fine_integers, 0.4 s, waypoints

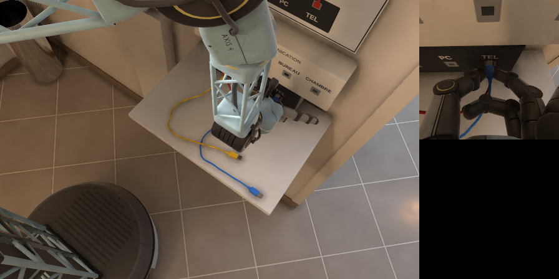R 687 -390 957, 78 1 -62, -3 -100 -6, 11, tips 0 -17 176, 30 127 155, 0 17 176, -30 -26 120. Camera 163 -539 1780, 35 24 -91, 60 -80 2
68728,-38997,95750,-27891,797,-13509,1065,0,-1654,17636,3034,12666,15480,0,1741,17601,-3034,-2551,11957

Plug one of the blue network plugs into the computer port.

69403,-38977,94812,-27896,782,-13488,0,0,-1190,17486,3034,12636,15623,0,1136,17418,-3034,-2568,12029
